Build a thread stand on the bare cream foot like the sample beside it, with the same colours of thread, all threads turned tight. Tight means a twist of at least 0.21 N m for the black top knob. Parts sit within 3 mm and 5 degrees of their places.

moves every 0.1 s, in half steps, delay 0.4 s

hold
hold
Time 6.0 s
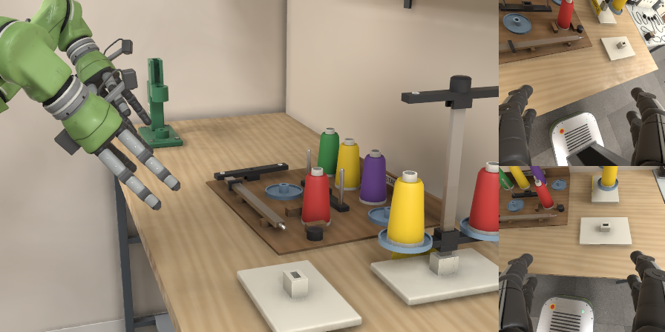C518 R461576476560575528537505407126t518426647i518574647m482574647r482426647e356549428 L440576557555576465489464407126t518574647i518426647m482426647r482574647e364566526

Le501504502
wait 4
B500503501
B502509504
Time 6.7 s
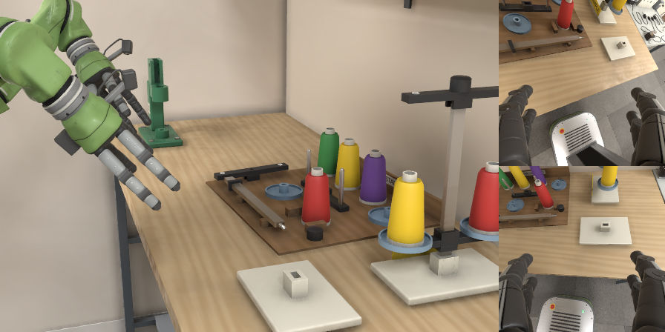C518 R461576476560575528537505407126t518426647i518574647m482574647r482426647e356550428 L440576557555576465489465407126t518574647i518426647m482426647r482574647e364567526

B504519507
B505528511
B507537514
B508545518
B509552520
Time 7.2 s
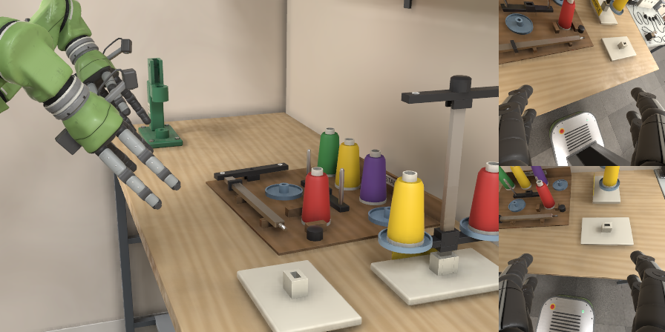C518 R461576478560575529538505408126t518426647i518574647m482574647r482426647e356550429 L439576559556576466490465407126t518574647i518426647m482426647r482574647e364567528

B510557522
B511561524
B511563525
B510564525
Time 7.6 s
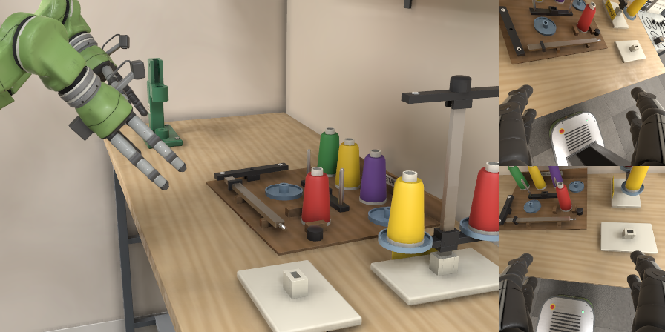C518 R460576500558575531542505409126t518426647i518574647m482574647r482426647e359550443 L435576580557576468494465407126t518574647i518426647m482426647r482574647e362567543

B511565525
B511563524
B510559523
B509554521
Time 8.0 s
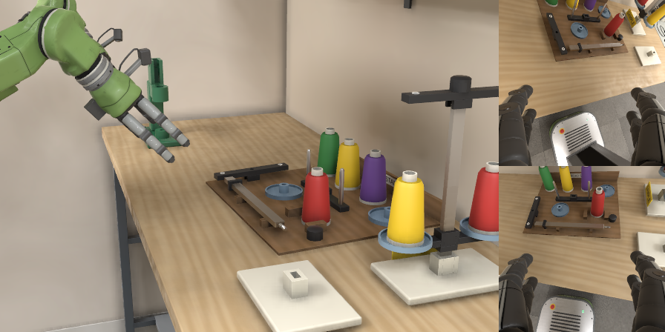C518 R457576533556575535548505412126t518426647i518574647m482574647r482426647e359550469 L426576610559576472501465406126t518574647i518426647m482426647r482574647e356567567

B508548519
B507541516
B506533513
B505524510
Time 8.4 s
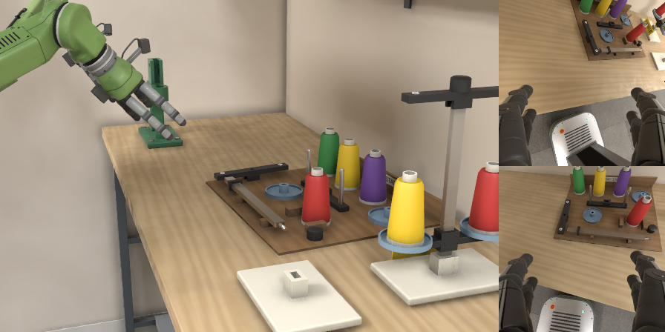C518 R452576566553575538554505416126t518426647i518574647m482574647r482426647e359550495 L415576641561575476507464407126t518574647i518426647m482426647r482574647e348567593

B503515506
hold
hold
hold
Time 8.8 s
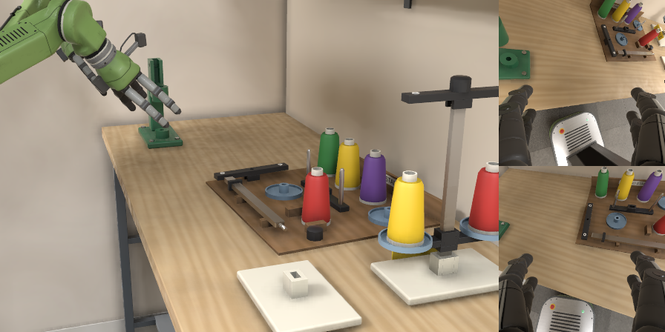C518 R447576586552575541558505419126t518426647i518574647m482574647r482426647e357550513 L407576660562575479512464407126t518574647i518426647m482426647r482574647e341567610

hold
hold
hold
hold
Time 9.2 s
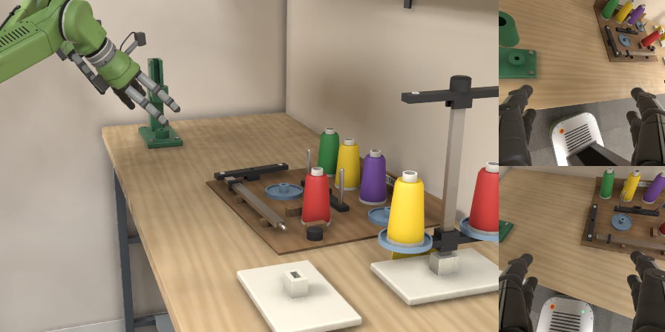C518 R446576589551575541558505419126t518426647i518574647m482574647r482426647e356549517 L406576662562575479512464407126t518574647i518426647m482426647r482574647e340567614

hold
hold
hold
R511498509488486494500t500503500i500497500m500497500r500503500e524524517
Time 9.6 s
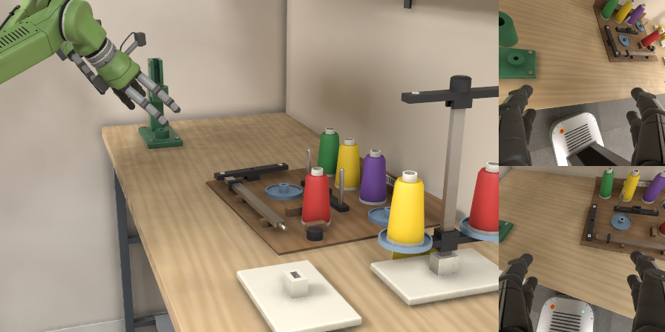C518 R446576589551575542558505419126t518426647i518574647m482574647r482426647e357550516 L406576662562576479512464407126t518574647i518426647m482426647r482574647e340567614

R524498522475472489500t500509500i500491500m500491500r500509500e552542531
R536504546465460486500t500512500i500488500m500488500r500512500e584550545
R544512567461454484500t500510500i500489500m500489500r500511500e601548558
R547518579458448483500t500508500i500489500m500489500r500511500
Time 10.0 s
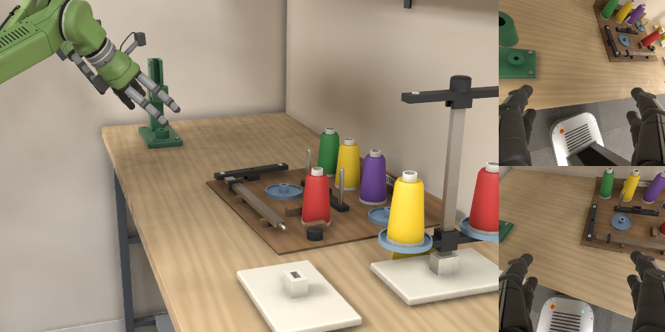C518 R446576589551575541559504419126t518426647i518574647m482574647r482426647e357550516 L406576662562576479512465407126t518574647i518426647m482426647r482574647e340567614

R547522579457446482500t500506500i500489500m500489500r500511500
R546522570458442483500t500505500i500489500m500489500r500511500
R543524560458442486500t500506500i500489500m500489500r500511500
R542522544461442486500t500507500i500489500m500489500r500511500
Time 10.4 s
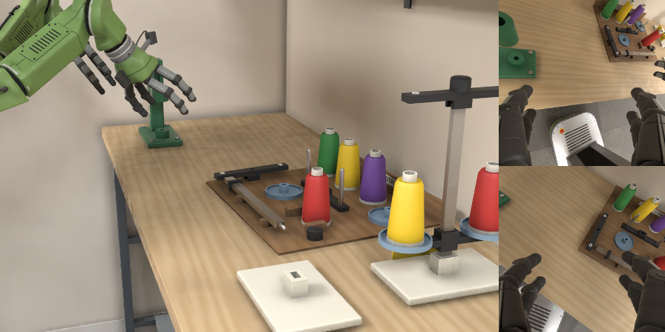C518 R454578600548580536579478443106t518439647i518561647m482561647r482439647e373559525 L406576662562576479512465407126t518574647i518426647m482426647r482574647e340567614

R539522531462440488500t500508500i500489500m500489500r500511500
R539522516462440488500t500508500i500489500m500489500r500511500
R536522506463438490500t500509500i500488500m500488500r500512500
R533520498464438491500t500509500i500489500m500489500r500511500
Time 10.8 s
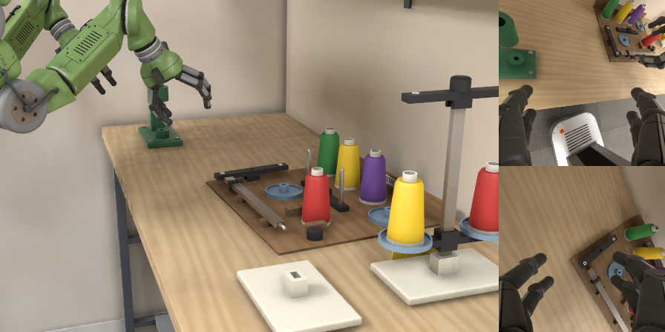C518 R464583614544585530590457491086t518446647i518548647m482548647r482452647e390564541 L406576662562576479512465407126t518574647i518426647m482426647r482574647e340567614

R531518492464436491500t500508500i500495500m500495500r500505500
R529518486467436492500t500511500i500496500m500496500r500504500
R527516483468436493500t500503500i500494499m500494499r500506499
R523514481469434495500t500513497i500478494m500478494r500522494
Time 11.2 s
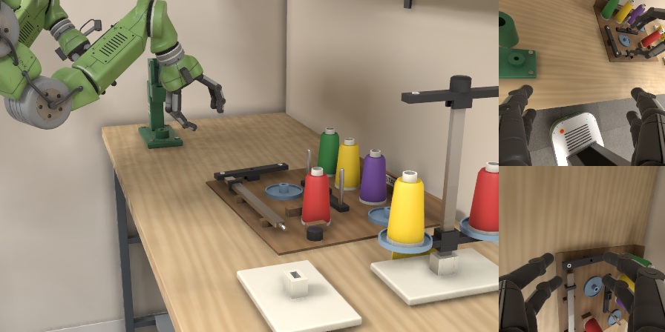C518 R472588617538589524579455542062t518456647i518535647m482535647r482465647e399565551 L406576662562576479512464407126t518574647i518426647m482426647r482574647e340567614

R522512479469434495500t500504500i500499500m500499500r500501500
R519512479470434497500t500508499i500495499m500495499r500505499
R516510478472432498500t500499501i500511502m500511502r500489502
R515508477473432500500i500507501m500507501r500493501
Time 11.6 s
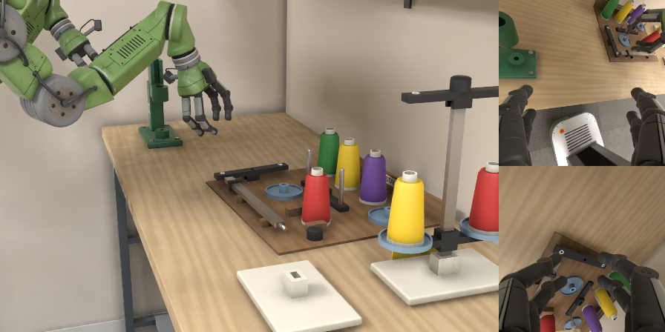C518 R479592614533593519546467582046t518466647i518528647m482528647r482472647e404565555 L406576662562576479512464407126t518574647i518426647m482426647r482574647e340567614

R515508477476432500500
R513508473476430500500
R512506472477430502500
R514504468480430502500
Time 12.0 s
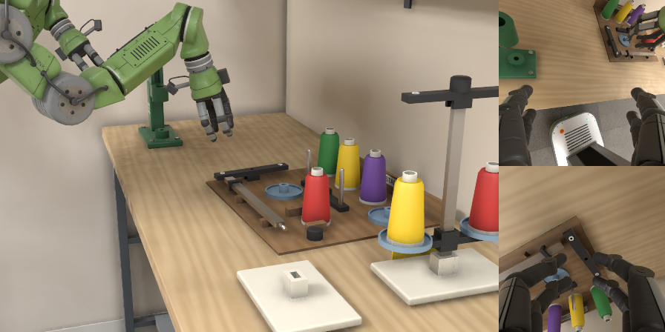C518 R483595610527595513499486599036t518472646i518524646m482524646r482476646e409564558 L406576662562576479512464407126t518574647i518426647m482426647r482574647e340567614

R515506462481430504500
R514508455484430504500
R518508450485430506500e521508495 Le500498500
R523510439485428506500
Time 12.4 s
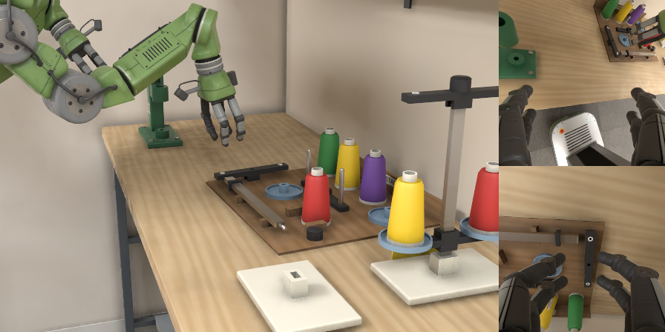C518 R486597604520598509451502587042t518471647i518529647m482529647r482471647e413564559 L406576662562576479512464407126t518574647i518426647m482426647r482574647e340567614

R529512430486428505500
R530516422489428505500
R530518419490430507500
R530522422491430509500
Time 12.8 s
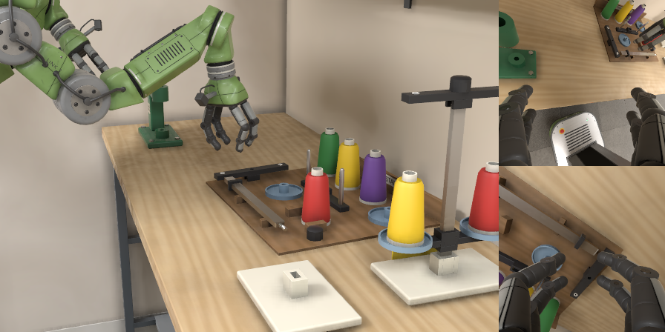C518 R489599594512599505414508550042t518471647i518529647m482529647r482471647e417564559 L406576662562576479512464407126t518574647i518426647m482426647r482574647e340566614

R527524431493434507500
R517524451495446506500
R507520473495462504500
R502512489498478501500
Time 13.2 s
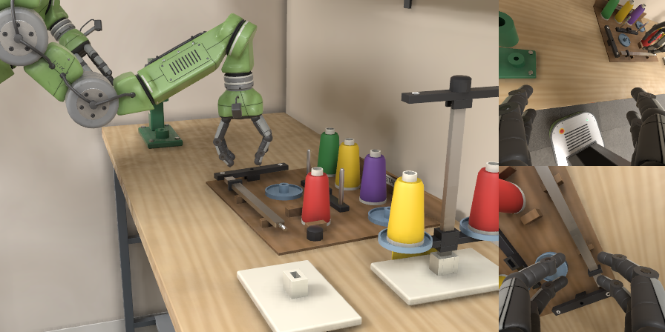C518 R496602578505600502400505500042t518471647i518529647m482529647r482471647e422565556 L406576662562576479512464407126t518574647i518426647m482426647r482574647e340566614

hold
hold
hold
hold
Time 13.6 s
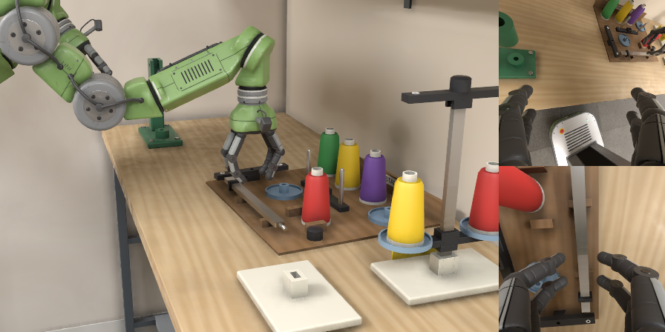C518 R500608568500600500406500465042t518471647i518529647m482529647r482471647e427566554 L406576662562576479512465407126t518574647i518426647m482426647r482574647e340566614

hold
hold
R496498501
hold
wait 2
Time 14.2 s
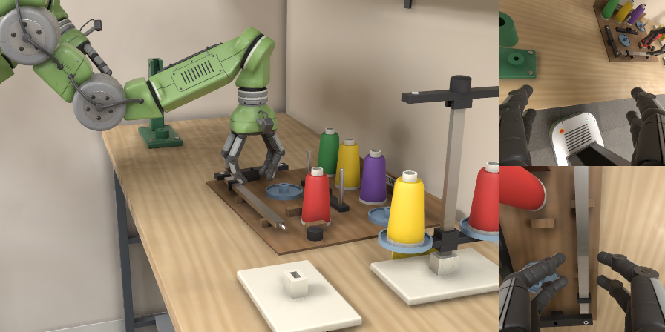C518 R500608569500600500407500463042t518471647i518529647m482529647r482471647e427566554 L406576662562576479512464407126t518574647i518426647m482426647r482574647e340566614

R497516500
R497534500
R496544498499500498500
R497542500
R497538500
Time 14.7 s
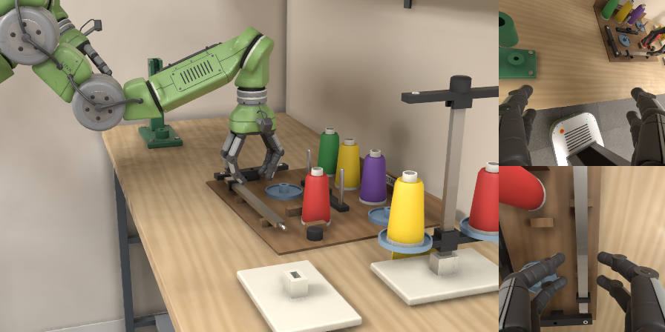C518 R499608569500600500407500463042t518471647i518529647m482529647r482471647e427566554 L406576662562576479512464407126t518574647i518426647m482426647r482574647e340566614

R497532500500500500500
R497518500
hold
hold
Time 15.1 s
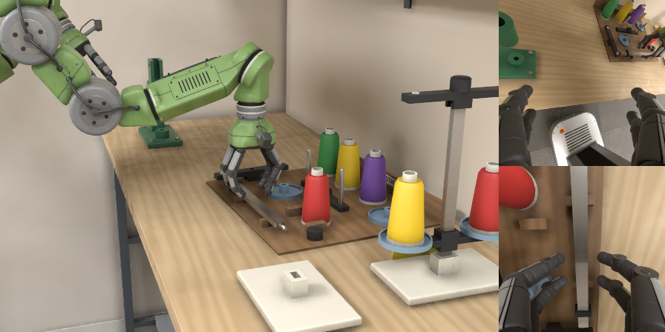C518 R499616568500600500407500463042t518471647i518529647m482529647r482471647e425568553 L406576662562576479512464407126t518574647i518426647m482426647r482574647e340566614

hold
Rt500505500i500495500m500495500r500505500
R500500500
Rt500505500i500495500m500495500r500505500
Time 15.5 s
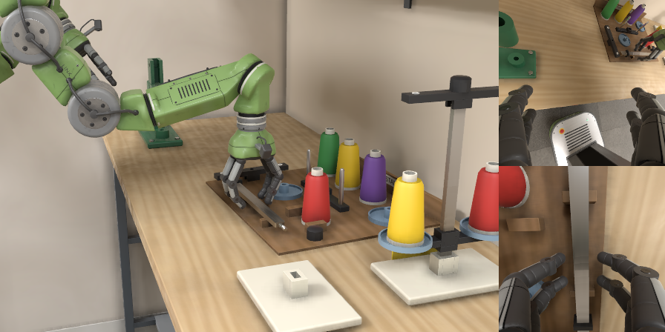C518 R499621568500600500407500463042t518471647i518529647m482529647r482471647e424569553 L406576662562576479512464407126t518574647i518426647m482426647r482574647e340566614

Rt500505500i500495500m500495500r500505500
Rt500505500i500495500m500495500r500505500
Rt500505500i500495500m500495500r500505500
Rt500505500i500495500m500495500r500505500
Rt500505500i500495500m500495500r500505500
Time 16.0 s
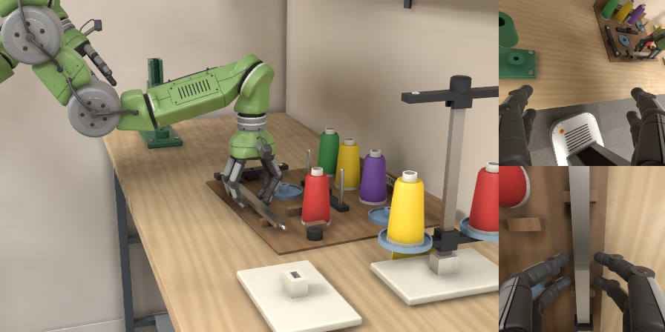C518 R499621569500600500407500463032t518476647i518524647m482524647r482476647e424569553 L406576662562576479512464407126t518574647i518426647m482426647r482574647e340566614

Rt500505500i500495500m500495500r500505500
Rt500501500i500495500m500495500r500505500
Rt500503499i500496499m500496499r500504499
Rt500508496i500489495m500489495r500511495
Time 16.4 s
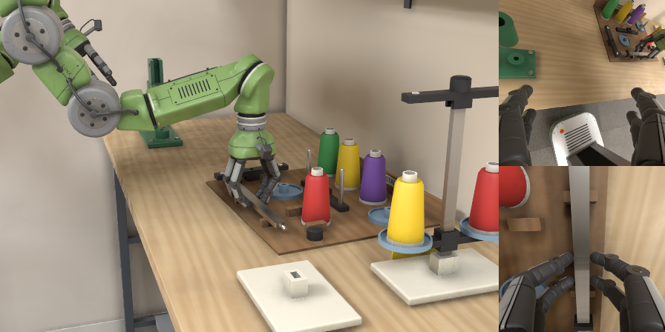C518 R499621569500600500407500463020t518482647i518518647m482518647r482482647e424569553 L406576662562576479512464407126t518574647i518426647m482426647r482574647e340566614

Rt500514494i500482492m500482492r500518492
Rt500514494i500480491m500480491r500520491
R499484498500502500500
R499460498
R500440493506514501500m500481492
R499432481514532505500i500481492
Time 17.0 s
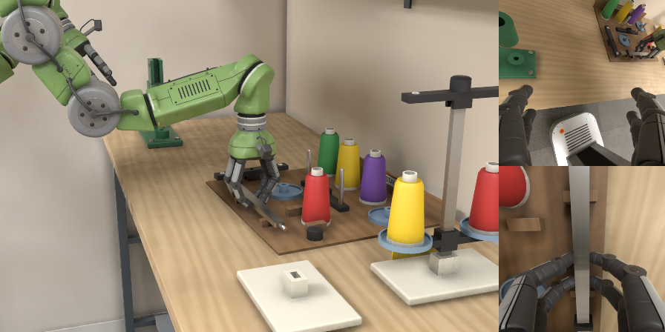C518 R499621569500600500407500463015t518485646i518516646m482516646r482485646e424569553 L406576662562576479512464407126t518574647i518426647m482426647r482574647e340566614

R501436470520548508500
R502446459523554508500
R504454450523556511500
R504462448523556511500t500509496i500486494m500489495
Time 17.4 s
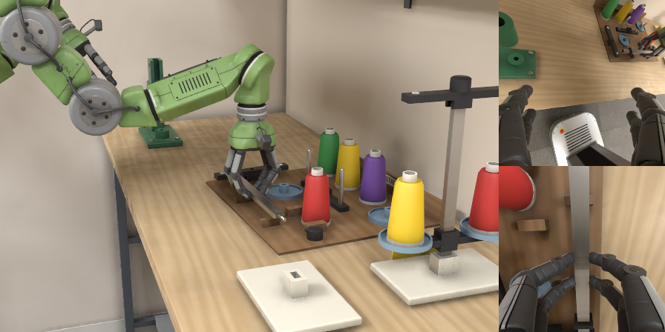C518 R499614568500600501405500467015t518485646i518515646m482515646r482485646e425568553 L406576662562576479512464407126t518574647i518426647m482426647r482574647e340566614

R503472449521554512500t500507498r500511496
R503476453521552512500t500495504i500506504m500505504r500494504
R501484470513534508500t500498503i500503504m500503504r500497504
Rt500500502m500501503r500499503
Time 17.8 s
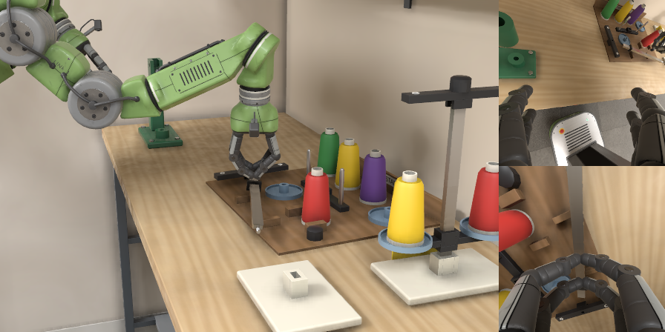C518 R500602560498598517400497504000t518493643i518505642m482506643r482494642e428563548 L406576662562576479512464407126t518574647i518426647m482426647r482574647e340566614

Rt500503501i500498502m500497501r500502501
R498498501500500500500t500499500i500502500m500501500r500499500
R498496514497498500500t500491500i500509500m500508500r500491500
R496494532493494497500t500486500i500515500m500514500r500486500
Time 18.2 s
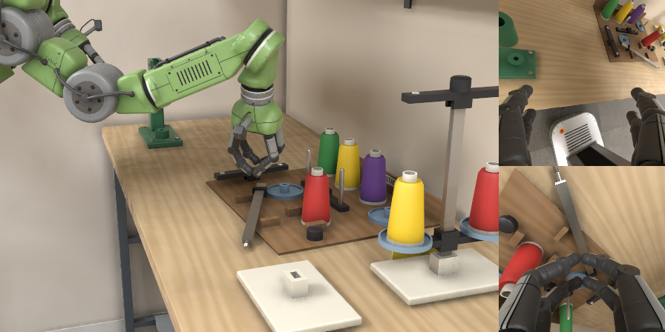C518 R501597551499595532408487537001t518490646i518507645m482509646r482492645e428559543 L406576662562576479512465407126t518574647i518426647m482426647r482574647e340566614

R495498541485488496500t500483500i500518500m500518500r500482500e495498521
R496508535479482495500t500486500i500515500m500515500r500485500e498500524
R495518528475478496500t500492500
R495526521475478496500
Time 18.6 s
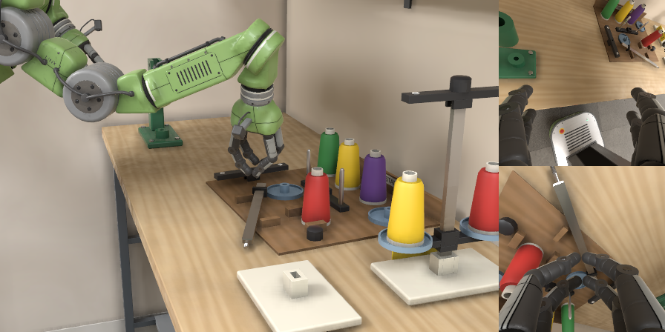C518 R501597552499595531408486537004t518490646i518509646m482509647r482491646e428559543 L406576662562576479512465407126t518574647i518426647m482426647r482574647e340566614

R496530515476480495500
R498536511478480496500
R497540507483486497500
R497538502490492497500
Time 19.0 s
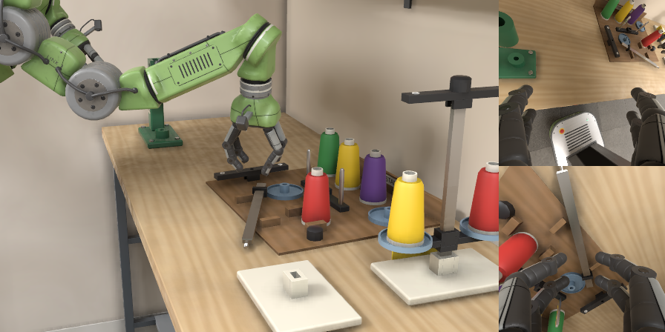C518 R500599559498598517404493527040t518472647i518527647m482527647r482473647e428559548 L406576662562576479512465407126t518574647i518426647m482426647r482574647e340566614

R497528500
hold
hold
hold
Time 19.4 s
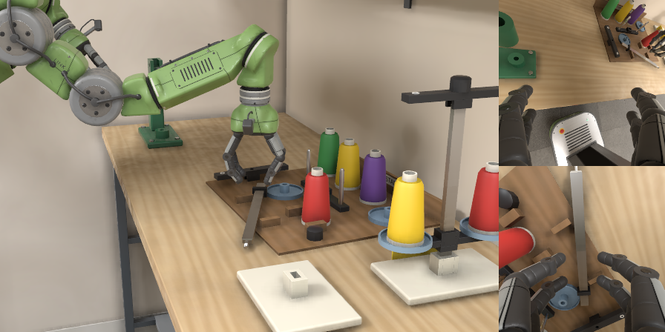C518 R500607562499600501401499515042t518471647i518529647m482529647r482471646e427563551 L406576662562576479512465407126t518574647i518426647m482426647r482574647e340566614

R498516501
R500534500500498500500
R500542500
R500542500
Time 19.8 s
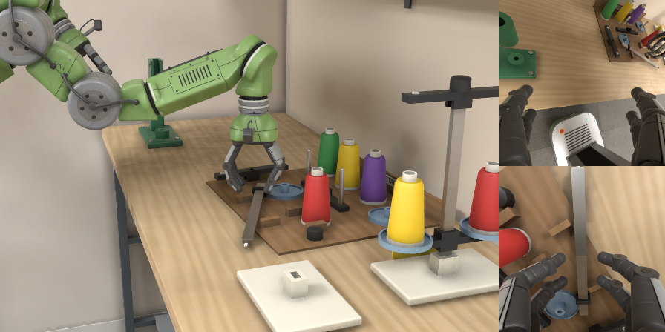C518 R500611561500600500401500513042t518471647i518529647m482529647r482471646e426565552 L406576662562576479512465407126t518574647i518426647m482426647r482574647e340566614

R498540501
R496532501
R497518500
hold
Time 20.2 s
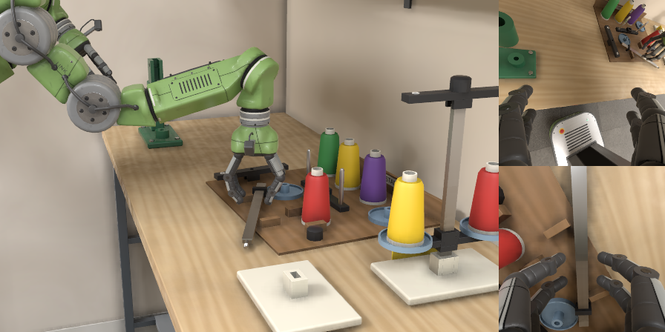C518 R501618562500600500401500512042t518471647i518529647m482529647r482471646e425566551 L406576662562576479512464407126t518574647i518426647m482426647r482574647e340566614

hold
hold
Rt500505500i500495500m500495500r500505500
hold
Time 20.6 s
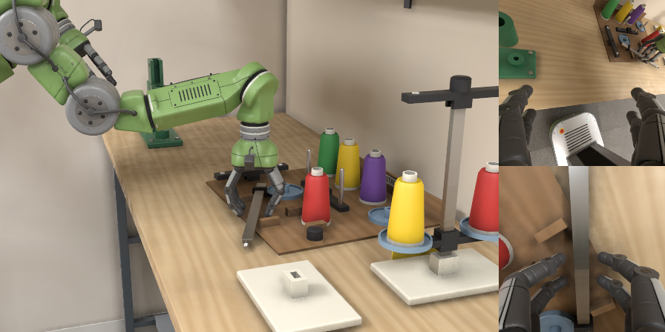C518 R501624562500600500401500512042t518471647i518529647m482529647r482471646e425567551 L406576662562576479512465407126t518574647i518426647m482426647r482574647e340566614

R498498501t500505500i500495500m500495500
Rt500505500i500495500m500495500r500505500
Rt500505500i500495500m500495500r500505500
Rt500505500i500495500m500495500
Rt500505500i500495500m500495500r500505500
Rt500505500i500495500m500495500r500505500
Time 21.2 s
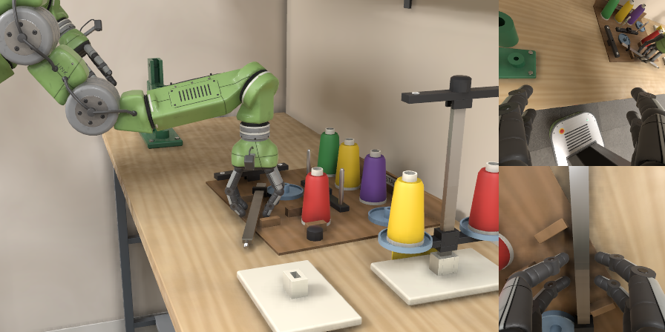C518 R501624562500600500401500512033t518476647i518525646m482524647r482475646e424567551 L406576662562576479512464407126t518574647i518426647m482426647r482574647e340566614

Rt500505500i500495500m500495500
Rt500501500i500495500m500498500r500505500
Ri500500499m500500499r500505500
Rt500504498i500495498m500495498r500504498
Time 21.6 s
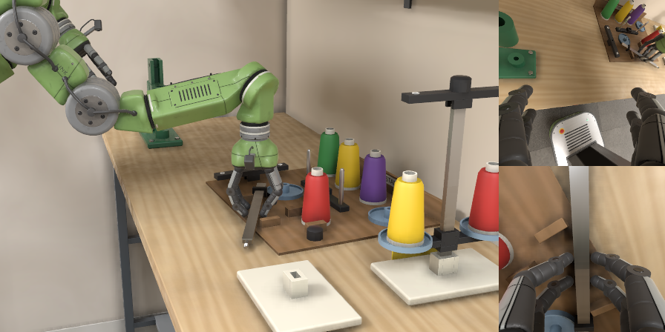C518 R501624562500600500401500512021t518482647i518519647m482519647r482480646e425567551 L406576662562576479512464407126t518574647i518426647m482426647r482574647e340566614

Rt500510496i500488495m500487495r500511495
Rt500515494i500480492m500479492r500517492
R497484500t500515494i500479491m500478491r500518492
R497460500502502499500
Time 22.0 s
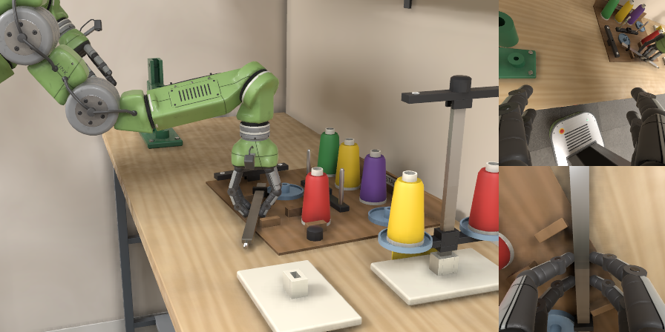C518 R501624562500600500401500512018t518483647i518517647m482518647r482484647e425567551 L406576662562576479512464407126t518574647i518426647m482426647r482574647e340566614

R498436494506514501500m500480492r500518492
R497424485515532504500
R498424477521544505500
R498434467525552507500
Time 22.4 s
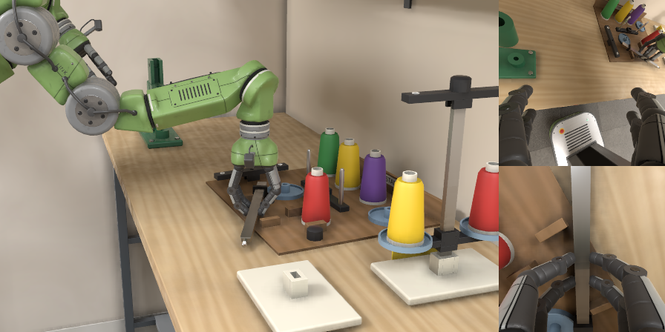C518 R501622562500600500401500512015t518485646i518516646m482516646r482485646e424567551 L406576662562576479512465407126t518574647i518426647m482426647r482574647e340566614

R500446458526556508500
R502456454526556508500
R503462456525554511500
R504466458525554511500
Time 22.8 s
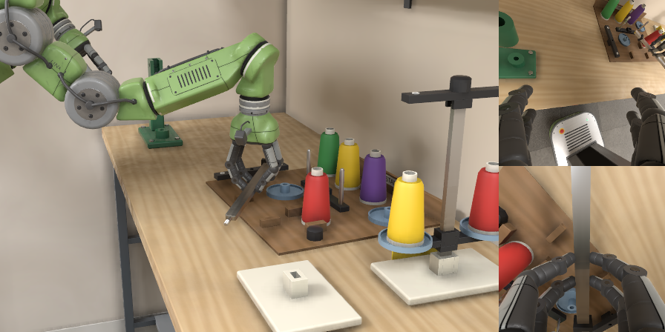C518 R500607559499599511407495535015t518486646i518516646m482516646r482485646e426564549 L406576662562576479512464407126t518574647i518426647m482426647r482574647e340566614

R507466458525554511500
R507470458527554513500
R510470459527552513500
R511470460527552513500
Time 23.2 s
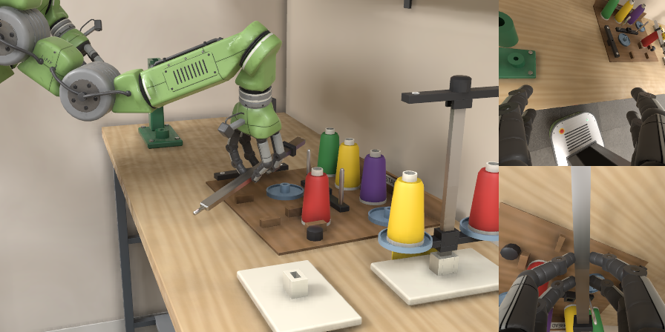C518 R501598550501595530429479567015t518486646i518516646m482515646r482485646e427558543 L406576662562576479512465407126t518574647i518426647m482426647r482574647e340566614

R511470460528552515500e505490472
R510472459528552515500
R511472457528550515500
R511472460529550516500
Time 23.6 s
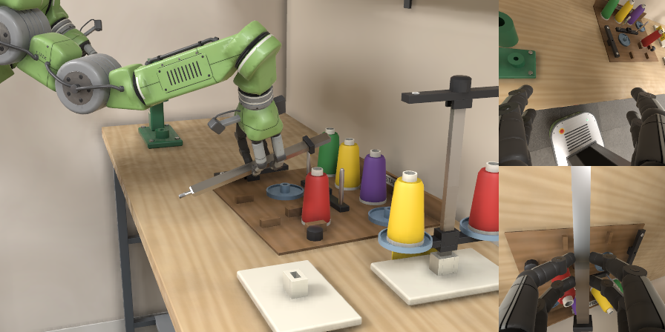C518 R504592542507588547462459583015t518485646i518516646m482515646r482485646e428554537 L406576662562576479512464407126t518574647i518426647m482426647r482574647e340566614

R510472459532550517500
R507474458532548517500
R506474456532546517500
R504474455533546515500
